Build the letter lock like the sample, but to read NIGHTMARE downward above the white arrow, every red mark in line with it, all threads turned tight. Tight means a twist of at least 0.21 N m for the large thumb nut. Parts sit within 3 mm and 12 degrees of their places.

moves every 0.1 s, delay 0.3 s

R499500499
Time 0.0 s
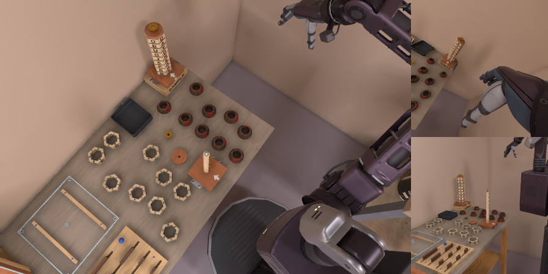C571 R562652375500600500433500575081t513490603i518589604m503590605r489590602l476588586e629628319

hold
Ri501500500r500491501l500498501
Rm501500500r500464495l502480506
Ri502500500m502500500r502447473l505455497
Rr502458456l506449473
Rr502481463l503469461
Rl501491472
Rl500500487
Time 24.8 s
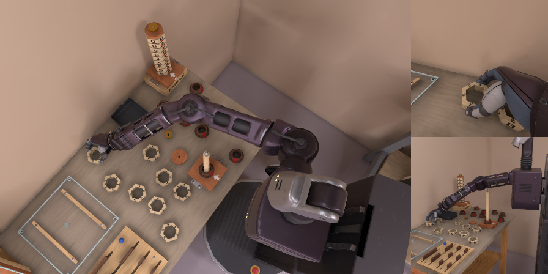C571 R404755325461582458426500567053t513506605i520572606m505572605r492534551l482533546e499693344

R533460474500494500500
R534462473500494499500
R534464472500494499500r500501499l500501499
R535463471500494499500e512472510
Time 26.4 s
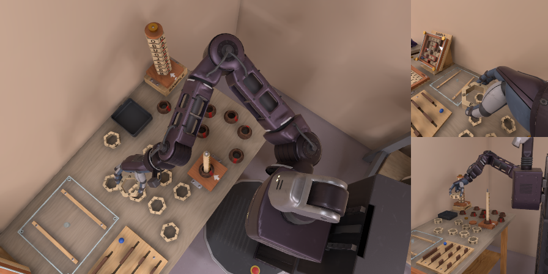C571 R456696285475582448409500542053t513506605i520572606m505572605r491535547l482535543e517649358

R514487488
hold
R502498498500499500500
hold
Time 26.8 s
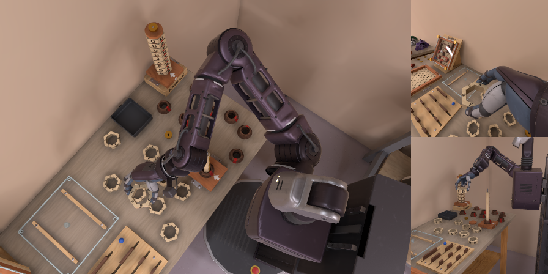C571 R464688278478582447407500538053t513506605i520572606m505572605r491535547l482535543e519642355

R500500499
B499499499
B493494490
B482486474
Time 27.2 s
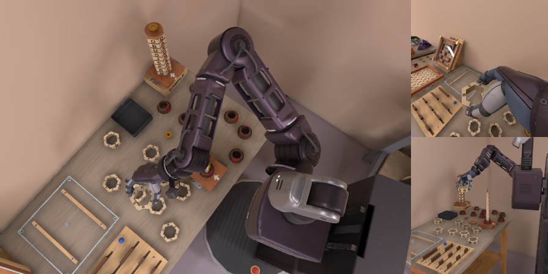C571 R465688278479582447407500537053t513506605i520572606m505572605r491535547l482535543e520642355

B468476456
B458469443
B453465436
B455467438
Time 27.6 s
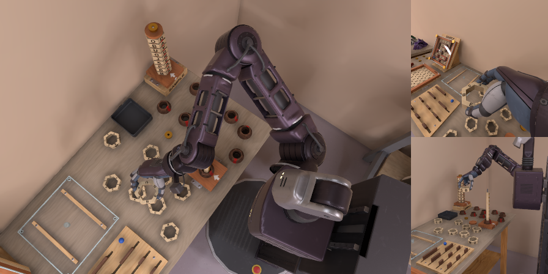C571 R472688286476582448410500543053t513506605i520572606m505572605r491535547l482535543e533642360

B462472447
B473480462
B487489480
hold
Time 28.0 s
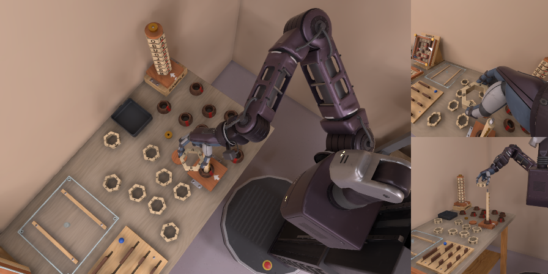C571 R502687307466582453418500558053t513506605i520572606m505572605r491535547l482535543e572642369

hold
hold
hold
hold
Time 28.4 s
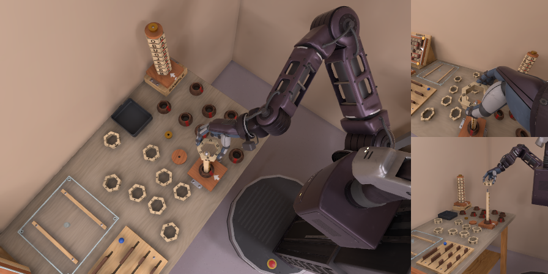C571 R506688310465582454420500560053t513506605i520572606m505572605r491535547l482535543e580642370

hold
hold
R499509499
R499518500499499500500
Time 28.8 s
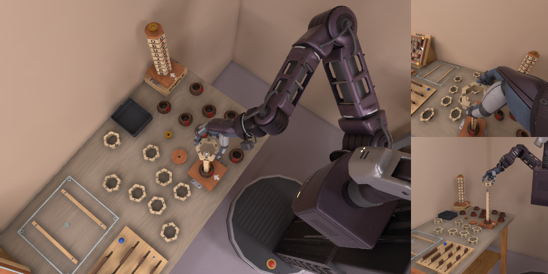C571 R507688310465582454420500560053t513506605i520572606m505572605r491535547l482535543e580642370

R498527501498498500500
R498531502
R499541501499499499500e488528508
R500552500e484535507
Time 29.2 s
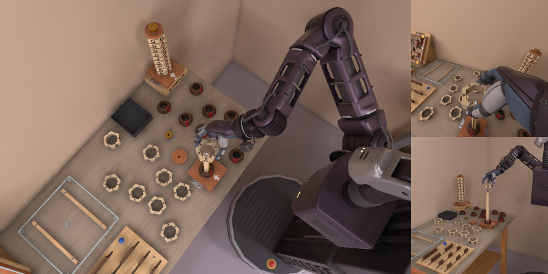C571 R506694311466581453420500559053t513506605i520572606m505572605r491535547l482535543e579646372

R500558499e482542505
R500559498500501500500e483547505
R500559498e486549504
R500557498e488549500
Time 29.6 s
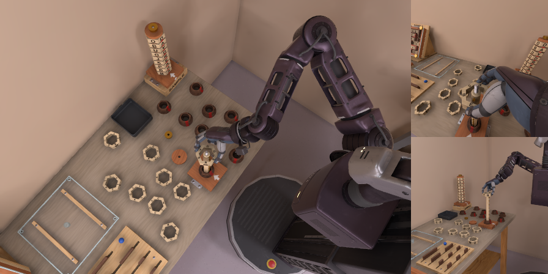C571 R506712311467581452419502559053t513506605i520572606m505572605r491535547l482535543e573659375

R500556499e492547499
R500552499
R500545499e498537498
R501534499e499527497
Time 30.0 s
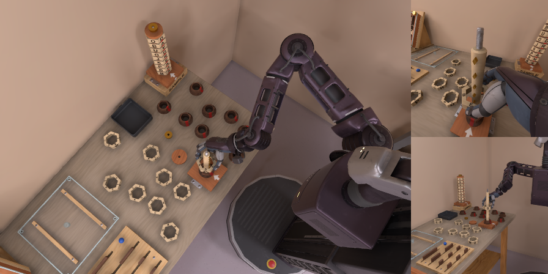C571 R506735311467581452420502559053t513506605i520572606m505572605r491535547l482535543e568678375

R501519499
R500507499
hold
hold
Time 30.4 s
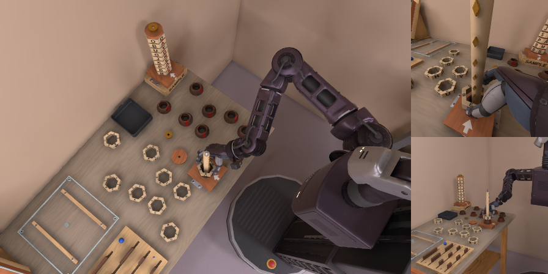C571 R506749311467581452420502559053t513506605i520572606m505572605r491535547l482535543e568690374

hold
hold
hold
R499499499
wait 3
R500502499501501501500
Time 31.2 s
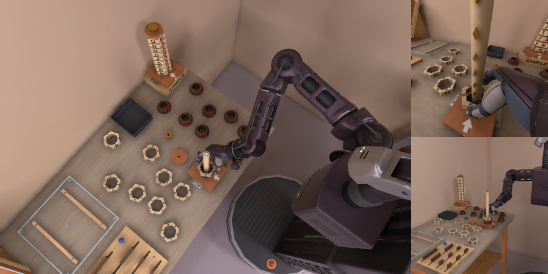C571 R506750311466581452420502559053t513506605i520572606m505572605r491535547l482535543e568690374

R501504499501501502500
R501508499
R501510499
R500507499501500500500
hold
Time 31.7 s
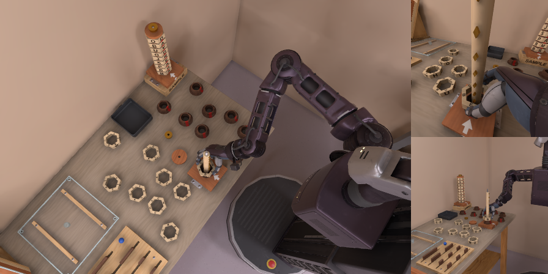C571 R506750311465581453420500560053t513506605i520572606m505572605r491535547l482535543e568692374

hold
R499506500500499500500
R499512500t501512499i500495499m499494499r500501499
R500511500500499500500t500504500i500498500m500498500r500501500
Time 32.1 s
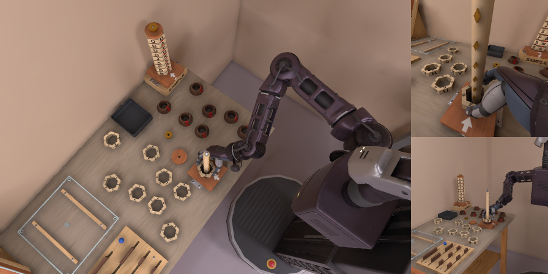C571 R506753311465581453420500560053t513506605i520572606m505572605r491535547l482535543e568694374

Rt500499500i500501500m500501500r500499500
Rt500497500i500503500m500503500r500499500
Rt500495500i500505500m500505500
Rt500494500i500506500m500507500r500500503l500500501
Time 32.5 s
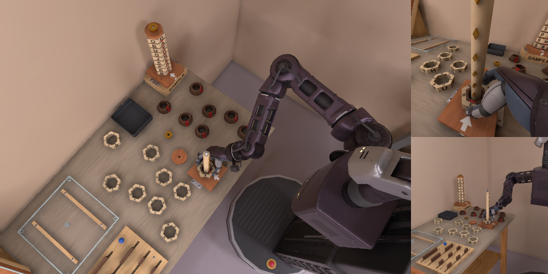C571 R506756311465581453419500559055t513505605i520573605m505572605r491536547l482535543e568696374

Rt500496500m500505500r500499503l500498505
Rt500499500r500501504l500499503
R501498501r500499505e499495500
R506491510l500500501
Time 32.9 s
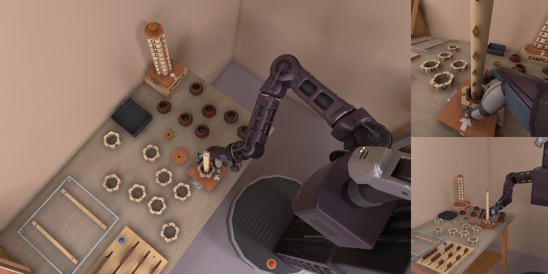C571 R506756312465581453419500559067t513499605i520578605m505579605r492535549l482535544e568696374

R512483522
R511481537500498499500r500500502l500500501
R505484548500497499500t500504500i500495500m500495500l501499503e538469523
R497490554500496500500e535470518
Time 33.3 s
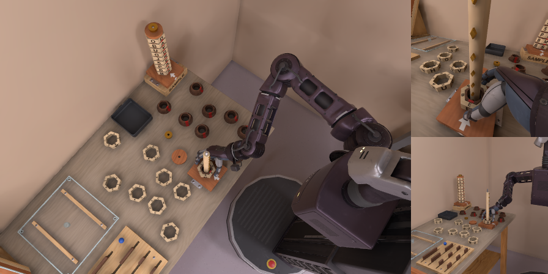C571 R507754314465581453419500559068t513499605i520579605m505580605r492533554l482533547e572692377

R492494555500495500500t500504500i500495500m500495500
R490497554500495500500t500504500i500497500m500496500
R489497555501495500500m500498500
R489497555501495500500t500508500i499496500m500496500r500500498l500501499
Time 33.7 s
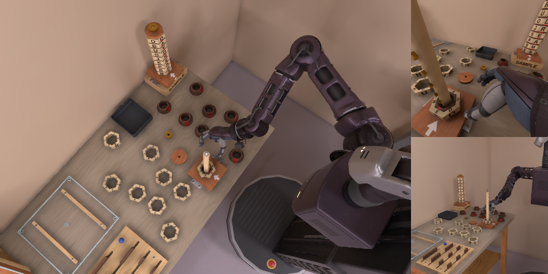C571 R509749333467581451417500556060t513502605i520575605m505576605r492534556l482532550e585682384

R488498555501494500500t500502500i500498500m500498500r500500499l500501500
R488499555500494500500t500507500i500496500m500496500r500500499l500500499
R488500554500495500500t500498500i500501500m500501500r500500501l500500501
R488500553501495500500i500502500
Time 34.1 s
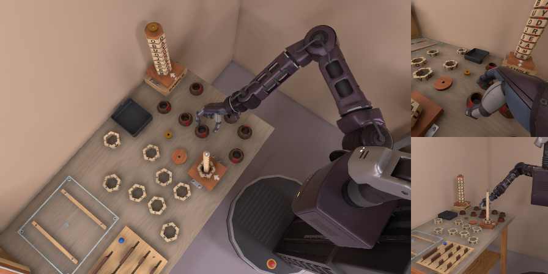C571 R505748355471581450413500550051t513508605i520571605m505571605r492534555l482533549e590675385

R488501553501495500500e482506494
R488502551501495500500e484518495
R489506548501496499500e484531496
R492511537501497500500
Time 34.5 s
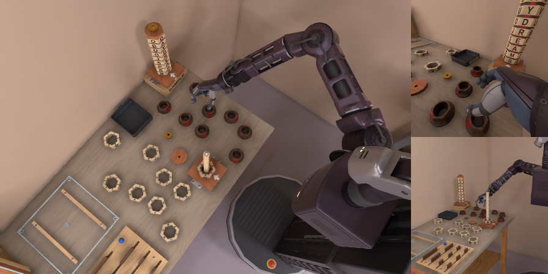C571 R500748377475582448409500542051t513508605i520572605m505571605r492534556l482533550e583673383

R495515526500498500500
R497511513
hold
hold
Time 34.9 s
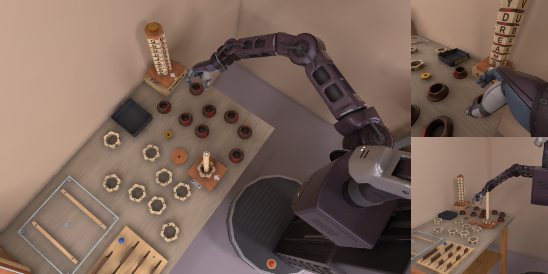C571 R497752394479582447407500537052t513507605i520572605m505572605r492534556l482533550e577685380

R501499499
hold
hold
R500509499e502512499
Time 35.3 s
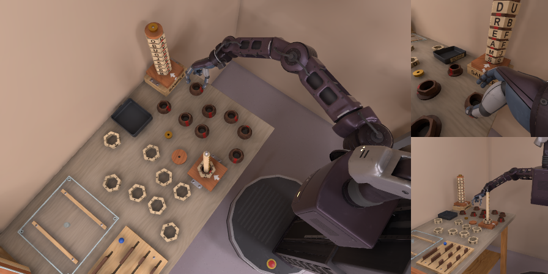C571 R496754396479582446407500537052t513507605i520572605m505572605r492534556l482533550e576687379

R500518499t500504500i500495500m500495500e501522497
R501521499
R500514499t500504500
R500507499t500504500l500500499
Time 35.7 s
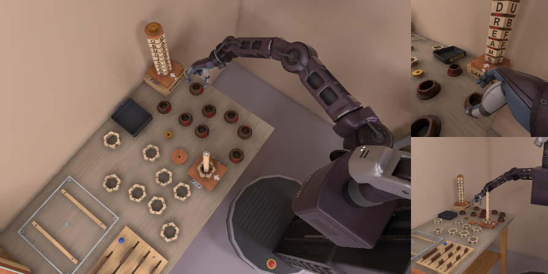C571 R496756396479582446407500537052t513507605i520572605m505572605r492534556l482533550e576691379

R501502499501501500500t500501500i500499500
Rt500505499i500497499m500497499r500500499
Rt499504500i500495500m500495500r500501500
Rt499504500i500495500m500495500r500501500l500500501
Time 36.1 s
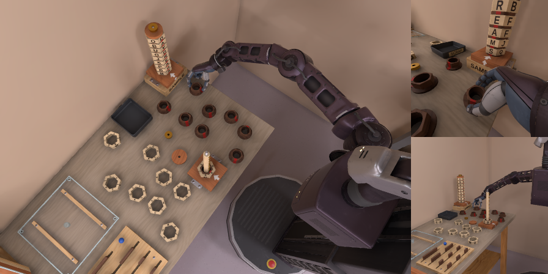C571 R496761396479582446407500537043t513512605i520567605m505567605r492534556l482533550e575695378

Rt499500500i500500501m500501500
Rt501508499i500498500m500498499r500500499l501500500
Rt501515497i499495499m500495498r500500497l501500498
Rt502518496i499492498m500492498
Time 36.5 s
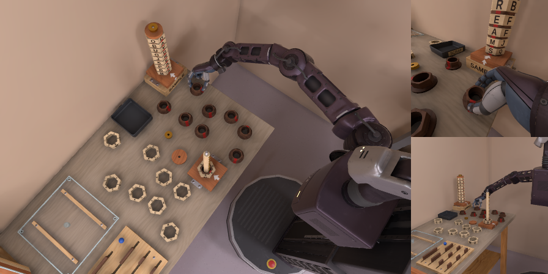C571 R496761396478582447407500538038t513514605i520564605m505564605r492534555l482533550e576695378

R500497498i499491498m500492498l501500498
R500486498t501517496i499490498m500490498r500500498l500500498
R501474498r500500498
R504465496r500500498l500500498
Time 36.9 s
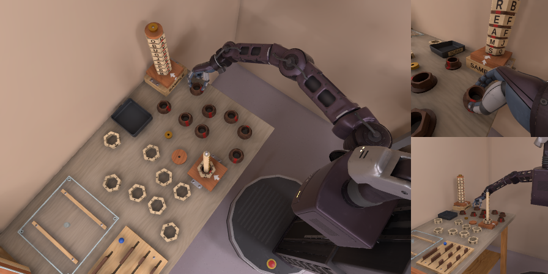C571 R496761396478582447407500538035t513516604i520564605m505564605r492534553l483533548e576695378

R507463493
R510468489r500500498l500501498
R512477488
R509488491
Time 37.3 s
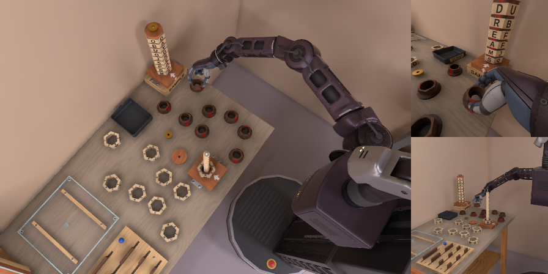C571 R498749395478582447407500538035t513516604i520564605m506564605r492534551l482533546e580684382

Rr500501498l500501498
hold
hold
R500498499
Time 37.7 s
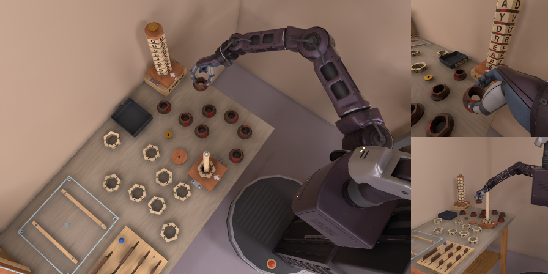C571 R501743392478582447407500538035t513516604i520564605m506564605r492534549l482534544e585677384

R501493499t502518496m499491498r499501499e500494500
R500487499e500488500
R500480498e499481500
R500475498e500477500
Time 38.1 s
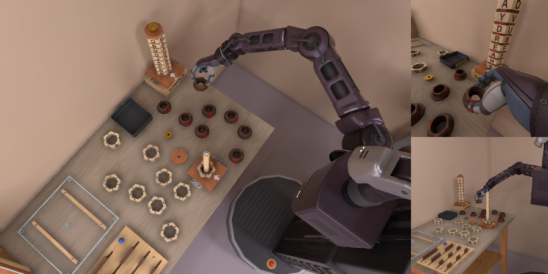C571 R501743392478582447407500538035t513516604i520564605m505564605r492535547l482535543e585676384

R500475498e501477500
R500475499e501477500
R500476499e500477500
R501475499e500476500
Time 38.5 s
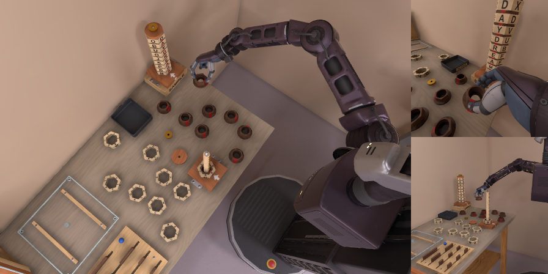C571 R501735392478582447407500538035t513516604i520564605m505564605r491536547l482535543e585670384

R500478498e500479500
R500478498e500479500
R500478499e500479500
R500477499e500478500
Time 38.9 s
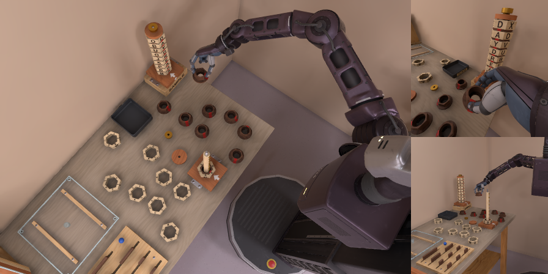C571 R501725392478582447407500538035t513516604i520564605m505564605r491536547l482535543e585658384

R501477499t500518496e501478500
R500478498e501479500
R500477499e501479500
R500479498e500480500
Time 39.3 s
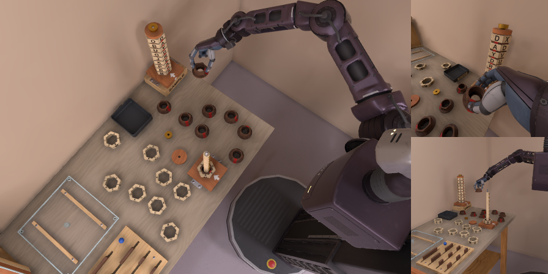C571 R501716392478582447407500538035t513516604i520564605m505564605r491536547l482535543e585650384

R500479499e500481500
R500482498e500483500
R501483499e500485501
R501485498e499485501
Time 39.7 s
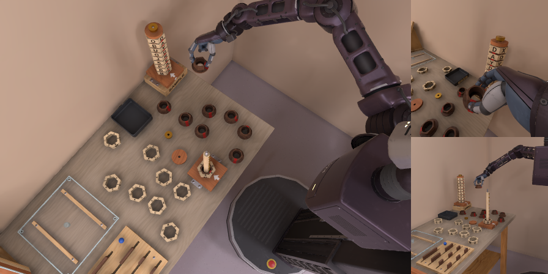C571 R501708392478582447407500538035t513516604i520564605m505564605r491536547l482535543e585642384

R500487499e499487500
hold
hold
hold
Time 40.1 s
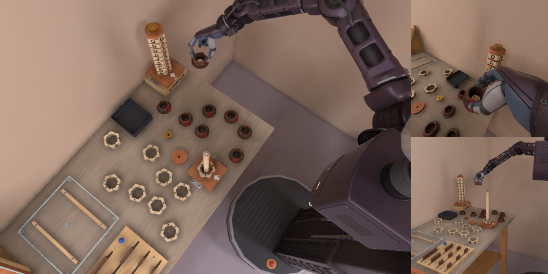C571 R501702392478582447407500538035t513516604i520564605m505564605r491536547l482535543e585635384

hold
hold
R502494482500502500500
R503491464500504500500
R505487448500505500500
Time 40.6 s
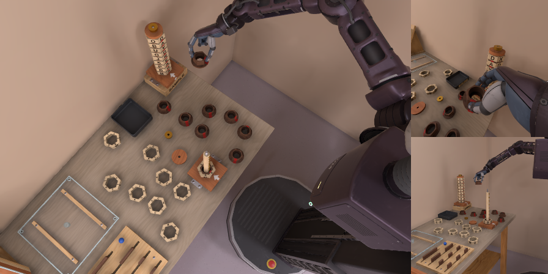C571 R501702392478582447407500538035t513516604i520564605m505564605r491536547l482535543e585635384

R505486442500505500500
R505485440500505500500
R505486439500505500500
R505487440500505500500e495482494
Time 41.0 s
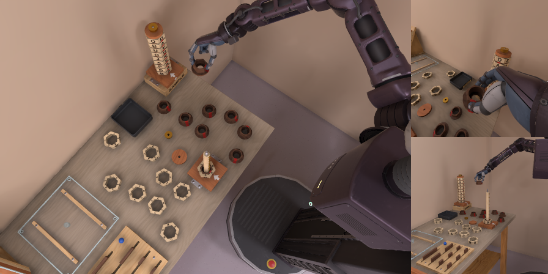C571 R502699379475582448409500542035t513516604i520564605m505564605r491536547l482535543e588625383

R505487439499505500500e494492496
R506487440500505499500e493502498
R506488439500505499500e491511500
R505489439500505500500e486519500
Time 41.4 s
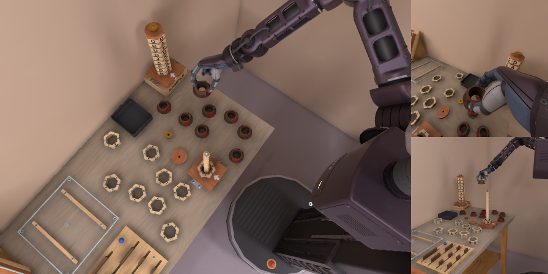C571 R503694355471582450413499549035t513516604i520564605m505564605r491536547l482535543e586617381

R505490440500505500500e477520495
R504493442500506500500e467514488
R504496445500505500500e461509481
R503505456499504501500e464512480
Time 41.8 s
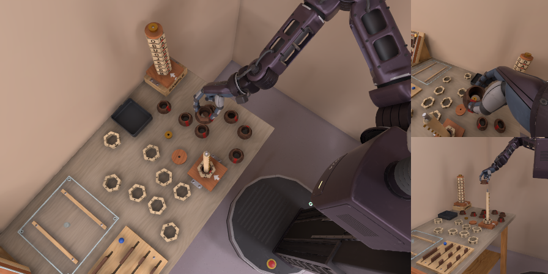C571 R505689332468582452416500555035t513516604i520564605m505564605r491536547l482535543e581623380

R502513470e474515486
R501511485500501500500e486513493
Re494508496
hold
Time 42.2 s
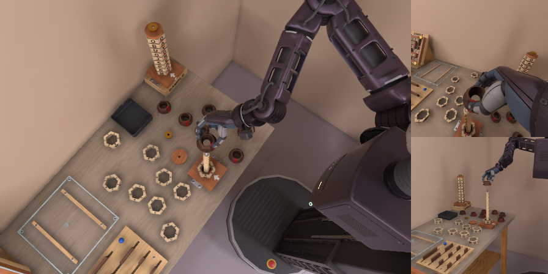C571 R506689313465582454420500560035t513516604i520564605m505564605r491536547l482535543e567627373

R500500499
R500500499
R500505499
R499512499501501499500e499517502
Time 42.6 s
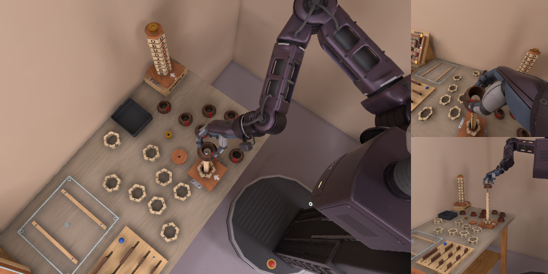C571 R507691311465582455421500561035t513516604i520564605m505564605r491536547l482535543e566629373

R499517499502501499500e498521502
R499517499502501499500e497518500
R499514499e497513498
R500513499
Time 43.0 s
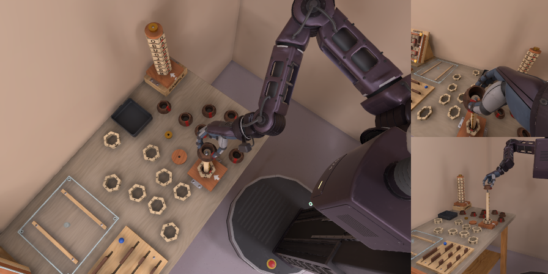C571 R506695311466583456421500561035t513516604i520564605m505564605r491536547l482535543e565634373

R500510499501500500500
hold
hold
hold
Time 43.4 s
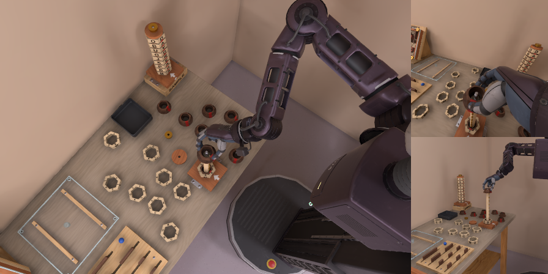C571 R506701311466583457421500562035t513516604i520564605m505564605r491536547l482535543e564639373

R500518498
R500537498
R500552499e506552498
R500554499e511557496
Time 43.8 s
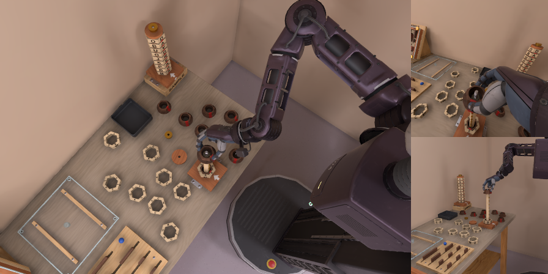C571 R506703311466584457421499562035t513516604i520564605m505564605r491536547l482535543e564641372

R501555499e515557494
R501553499e511546491
R501551499e511541489
R500546498e513539488
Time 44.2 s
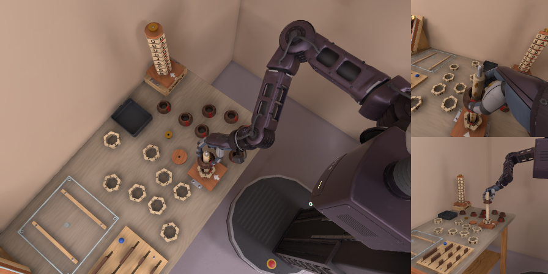C571 R506723311466584457421500561035t512516604i520564605m505564605r491536547l482535543e567662371

R500538499
R501531499
R500523499t502517496m500490497
R500517499
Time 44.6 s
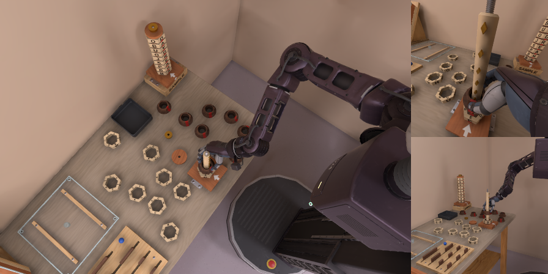C571 R506742311466584457421500562035t512516604i520564605m505564605r491536547l482535543e572677367

R500509499
hold
hold
R500500499t501513498i500493499m500493498
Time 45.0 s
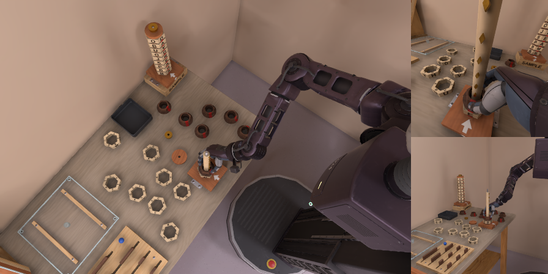C571 R506749311466584457421499562035t513516604i520564605m505564605r491536547l482535543e574682364

Rt500505500i500498500m500497500
R500501499t500499500i500501500m500501500
Rt500497500i500503500m500503500
Rt500495500i500505500m500505500
Rt500494500i500506500m500506500r500500503l500499503
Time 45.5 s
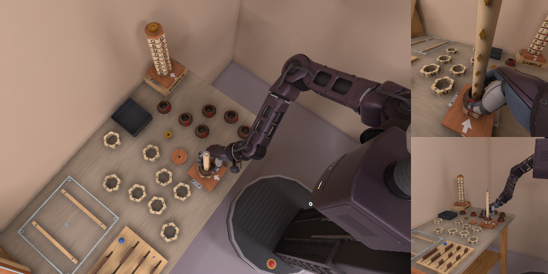C571 R506749311466584457421499562037t513515605i520564605m505564605r491536547l482535543e574682364

Ri500503500m500504500r500499503
Rt500498500m500501500r500498506l501498505
R501498501r500500503l500500503
R506490509r500500503l500500502e504489511
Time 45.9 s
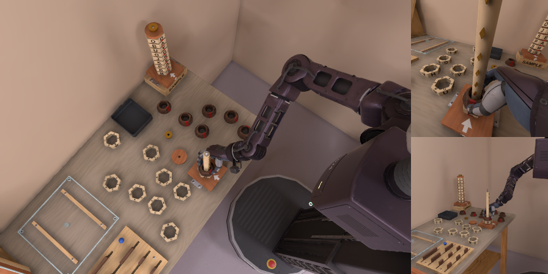C571 R506750311466584457421500562048t513510605i520570605m505570605r491536548l482534544e574682364

R511480519501501499500l500500501
R508473530503504497500r500500502l501500501
R500470537506507495500t500498500i500502500m500502500l501500501
R489470540508510493500r500500501e492464514
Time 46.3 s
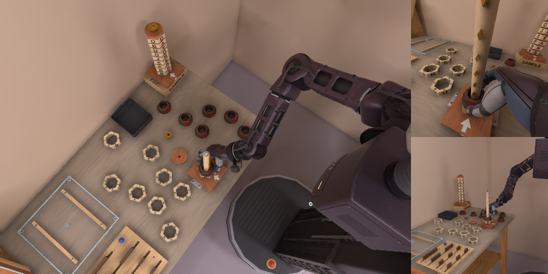C571 R508747313466584457421499562049t513508605i520570605m505570605r491535553l481533548e575678368

R483473540509512491500l500500501e484462508
R479477536509513490500r500499501
R477481534509514490500
R476485530509515490500
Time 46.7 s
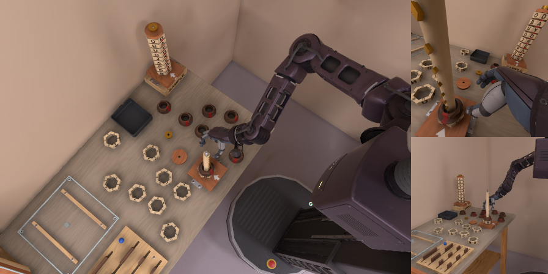C571 R507736328468589467428500570052t513507605i520572605m505572605r491535554l482533549e574665374

R476489527508515490500
R475491523507515490500e472486482
R474494520506515490500e472490479
R474496518506515490500
